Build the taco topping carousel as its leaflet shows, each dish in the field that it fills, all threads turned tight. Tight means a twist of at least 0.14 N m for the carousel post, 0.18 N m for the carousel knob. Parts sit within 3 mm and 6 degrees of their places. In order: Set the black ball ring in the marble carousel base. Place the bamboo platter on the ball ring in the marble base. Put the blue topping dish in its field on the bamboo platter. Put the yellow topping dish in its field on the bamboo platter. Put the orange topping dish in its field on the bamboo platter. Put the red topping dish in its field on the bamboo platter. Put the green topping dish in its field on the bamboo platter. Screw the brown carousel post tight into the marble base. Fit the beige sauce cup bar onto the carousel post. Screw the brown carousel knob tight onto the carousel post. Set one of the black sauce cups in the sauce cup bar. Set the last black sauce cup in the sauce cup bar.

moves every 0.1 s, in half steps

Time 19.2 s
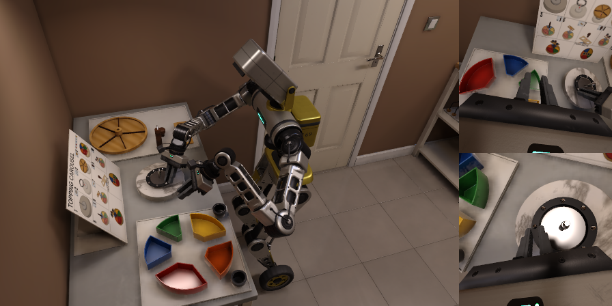C542 R444783514473583450420509559013e481766604 L464738458429570487482500598020e550744433

hold
hold
hold
R500500500499500498511
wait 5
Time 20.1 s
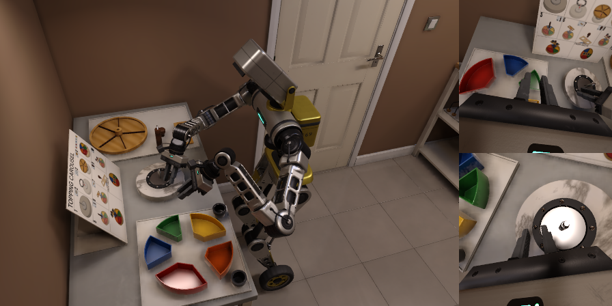C542 R444783514474583450420510559024e481766604 L464738458429570487482500598020e550744433

R500486500
R500468500500502500503
R500440500500504503500e487480487
R500416500500504503500e481468479
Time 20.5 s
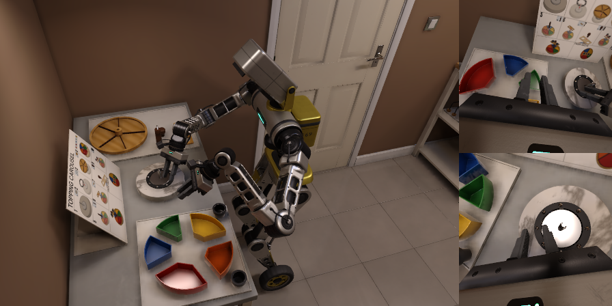C542 R444775515472582450421510560027e480763603 L464738458429570487482500598020e550744433

R500398500500504503500e476454476
R497392502500506503505
R490398510498508504500
R481416522498508504503
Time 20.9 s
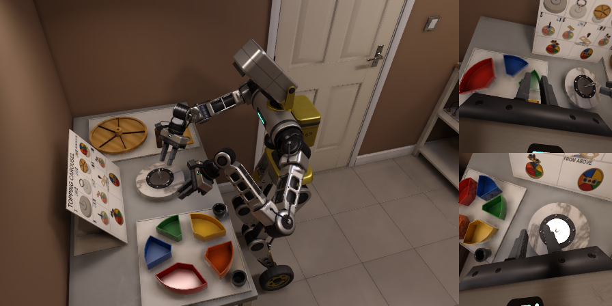C542 R443753516468581451423508564032e474752598 L464738458429570487482500598020e550744433

R463450544498510504500
R446484564498510504500
R437508576498508504500e500514556
R434524581499508506505e506522561
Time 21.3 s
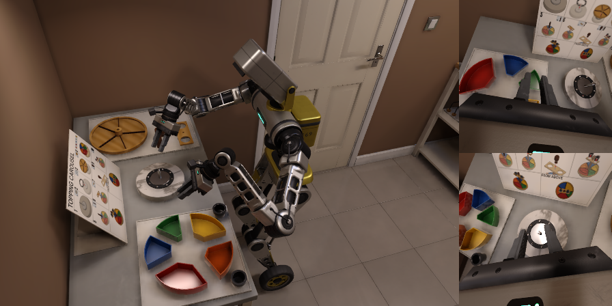C542 R432747528462579452428507569035e472750606 L464738458429570487482500598020e550744433

R432532585499510506500e510520563
R432530585499510506503
R432530585499508506500
R432530585499508506500
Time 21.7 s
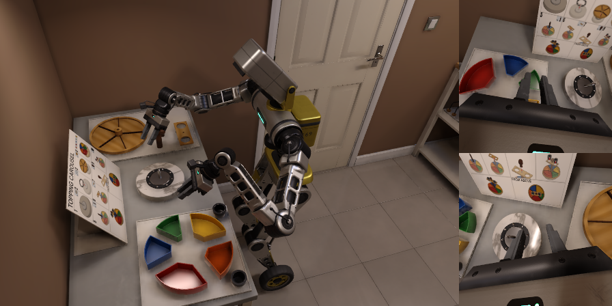C542 R417754547456577455432504573043e475753620 L464738458429570487482500598020e550744433

R432530585498510504500
R432530585498510504505
R434530584499508506500
R434530584499508506500e510504525
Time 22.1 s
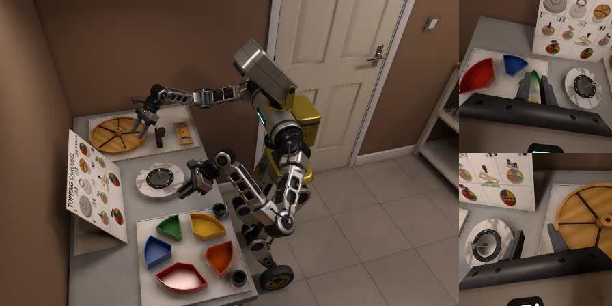C542 R402760566450575457437503578048e478754630 L464738458429570487482500598020e550744433

R432530585501510504500
R432530585501508504505
R434528584499508506500
R434530584499508506503
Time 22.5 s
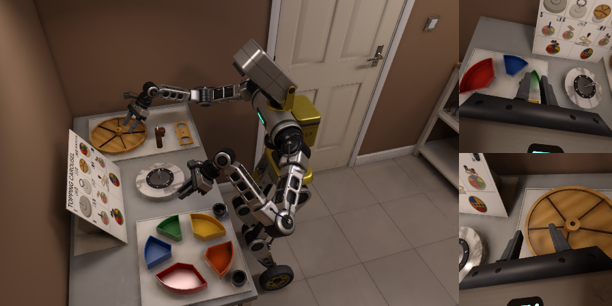C542 R386767585445573460442501582053e478753634 L464738458429570487482500598020e550744433

R437530579501508504500
R444528568501506504500
R460526543500504503500
R477520520
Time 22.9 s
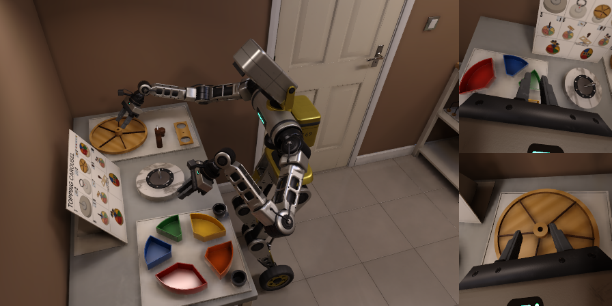C542 R374774600442572462446500584056e476749632 L464738458429570487482500598020e550744433

R491510505
hold
hold
hold
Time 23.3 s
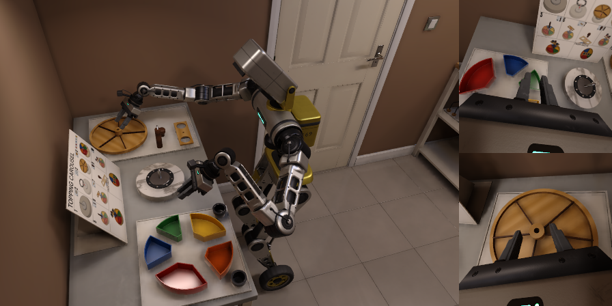C542 R373775601441572462446500584056e476749631 L464738458429570487482500598020e550744433

hold
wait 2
R496508498
R492520496500498500500
R491532495
